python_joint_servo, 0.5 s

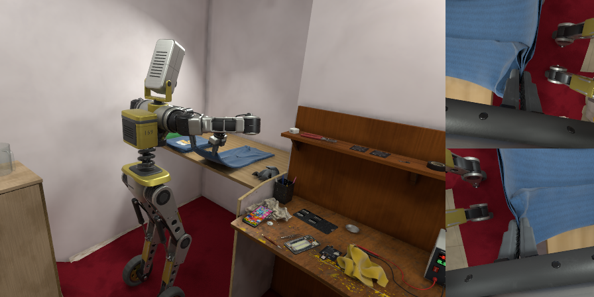R joints 98 55 -107 130 89 -62 -22, 337 -126 963, 4 29 -96, 99 9 7, 4. L joints 80 41 -87 127 80 -75 -10, 335 58 962, 5 -29 -96, -99 8 -8, 4. Torso joints 444. Base. Camera -699 -1168 1492, 69 65 -32, 70 -71 6
right.servo_j([1.715, 0.957, -1.869, 2.275, 1.555, -1.084, -0.378])
right.gripper.move(0.004)
left.servo_j([1.389, 0.721, -1.513, 2.220, 1.398, -1.307, -0.172])
left.gripper.move(0.004)
torso.move(0.444)
base.move(0.000, 0.000, 0.000)

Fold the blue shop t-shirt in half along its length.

right.servo_j([1.773, 0.995, -1.833, 2.307, 1.845, -1.171, -0.361])
right.gripper.move(0.000)
left.servo_j([1.414, 0.738, -1.448, 2.259, 1.660, -1.347, -0.082])
left.gripper.move(0.006)
torso.move(0.445)
